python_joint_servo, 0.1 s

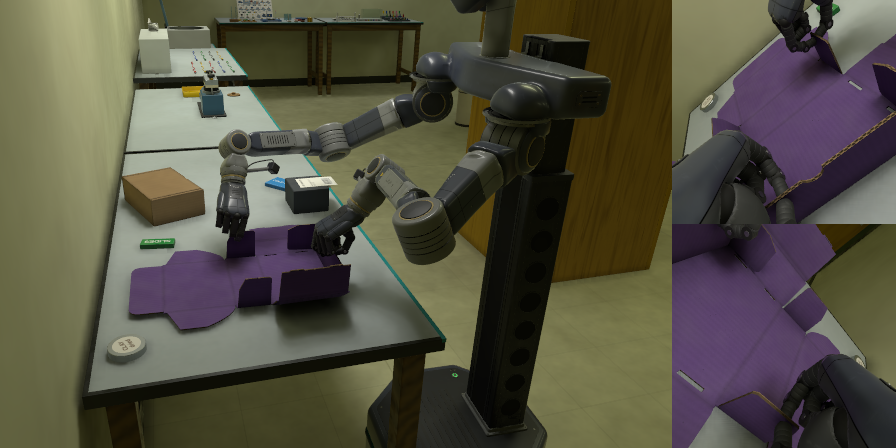R joints 20 65 -58 49 84 -76 -80, 620 -90 55, 19 1 -98, -6 100 0, 0, tips 18 37 106, 19 51 108, 6 44 69, -10 40 61, -21 40 55. L joints 30 71 -103 118 30 -89 93, 409 53 57, 0 -1 -100, -100 -1 0, 0, tips 18 -36 105, 20 -50 106, 6 -45 63, -10 -43 56, -22 -42 51. Torso joints 541. Base. Camera 677 1198 677, -22 -89 -41, -97 23 2
right.servo_j([0.358, 1.132, -1.013, 0.860, 1.461, -1.319, -1.401])
right.gripper.move(0.000)
right.move_thumb(0.018, 0.037, 0.106)
right.move_index(0.019, 0.051, 0.108)
right.move_middle(0.006, 0.044, 0.069)
right.move_ring(-0.010, 0.040, 0.061)
right.move_little(-0.021, 0.040, 0.055)
left.servo_j([0.518, 1.235, -1.802, 2.065, 0.517, -1.556, 1.625])
left.gripper.move(0.000)
left.move_thumb(0.018, -0.036, 0.105)
left.move_index(0.020, -0.050, 0.106)
left.move_middle(0.006, -0.045, 0.063)
left.move_ring(-0.010, -0.043, 0.056)
left.move_little(-0.022, -0.042, 0.051)
torso.move(0.541)
base.move(0.000, 0.000, 0.000)

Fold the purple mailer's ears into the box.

right.servo_j([0.467, 1.041, -1.042, 1.103, 1.368, -1.222, -1.367])
right.move_thumb(0.020, 0.052, 0.097)
right.move_index(0.022, 0.038, 0.098)
right.move_middle(0.006, 0.044, 0.066)
right.move_ring(-0.010, 0.040, 0.058)
right.move_little(-0.021, 0.040, 0.053)
left.servo_j([0.516, 1.229, -1.813, 2.053, 0.512, -1.549, 1.627])
left.move_thumb(0.020, -0.052, 0.096)
left.move_index(0.022, -0.039, 0.100)
left.move_middle(0.006, -0.045, 0.062)
